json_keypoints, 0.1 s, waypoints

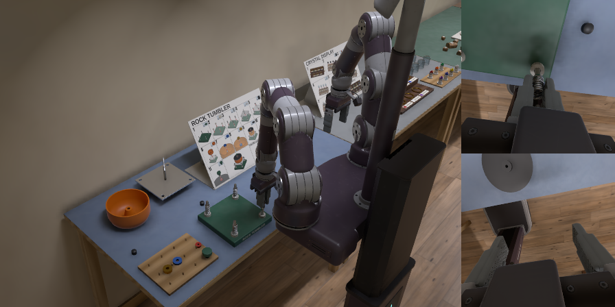R 282 -344 306, -1 0 -100, 0 -100 0, 94. L 333 -1 100, 2 -1 -100, -4 -100 0, 17. Base. Camera -487 1011 1219, 57 -59 -57, -71 -70 0
{"right": {"points": [283.4, -344.5, 426.3, 282.4, -287.0, 306.5, 282.5, -401.0, 306.1]}, "left": {"points": [330.0, 0.0, 219.7, 332.1, -19.1, 99.8, 333.5, 17.8, 99.7]}, "base": [0.0, 0.0, 0.000]}

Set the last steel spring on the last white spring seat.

{"right": {"points": [282.6, -343.5, 426.3, 282.6, -286.6, 306.3, 282.6, -400.6, 306.4]}, "left": {"points": [332.5, -0.7, 217.3, 333.3, -15.7, 97.3, 334.4, 14.1, 97.3]}, "base": [-0.2, -0.3, 0.000]}
